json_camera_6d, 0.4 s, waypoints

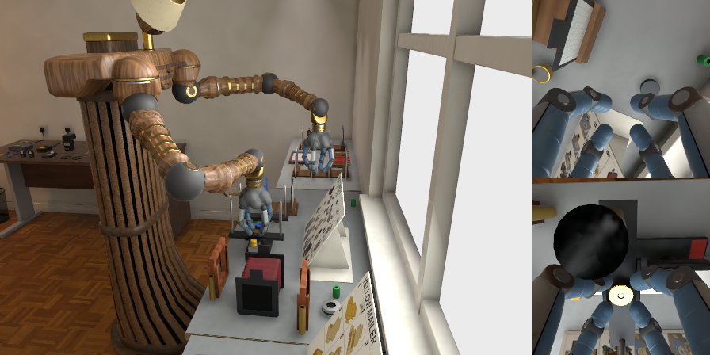R -40 200 1551, 2 94 33, 82 -21 54, 37, tips 0 -28 179, 28 0 179, 0 29 179, -28 0 179. L 239 -43 1851, 2 94 34, 46 -31 83, 38, tips 0 29 179, 29 0 179, 0 -29 179, -29 0 179. Base. Camera 835, -2 -94 -34
{"right": {"position": [-0.040, 0.200, 1.551], "rotation": [-0.575, -0.261, 0.775, 0.818, -0.211, 0.535], "gripper": 0.037, "thumb": [0.000, -0.028, 0.179], "index": [0.028, 0.000, 0.179], "middle": [0.000, 0.029, 0.179], "ring": [-0.028, 0.000, 0.179]}, "left": {"position": [0.239, -0.043, 1.851], "rotation": [-0.888, -0.140, 0.438, 0.460, -0.307, 0.833], "gripper": 0.038, "thumb": [0.000, 0.029, 0.179], "index": [0.029, 0.000, 0.179], "middle": [0.000, -0.029, 0.179], "ring": [-0.029, 0.000, 0.179]}, "base": [0.000, 0.000, 0.000]}

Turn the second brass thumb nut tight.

{"right": {"position": [-0.040, 0.200, 1.551], "rotation": [-0.992, -0.023, 0.127, 0.127, -0.343, 0.931], "gripper": 0.037, "thumb": [0.000, -0.027, 0.178], "index": [0.028, 0.000, 0.179], "middle": [0.000, 0.029, 0.179], "ring": [-0.029, 0.000, 0.179]}, "left": {"position": [0.239, -0.043, 1.851], "rotation": [-0.888, -0.140, 0.438, 0.460, -0.307, 0.833], "gripper": 0.038, "thumb": [0.000, 0.029, 0.179], "index": [0.029, 0.000, 0.179], "middle": [0.000, -0.029, 0.179], "ring": [-0.029, 0.000, 0.179]}, "base": [0.000, 0.000, 0.000]}
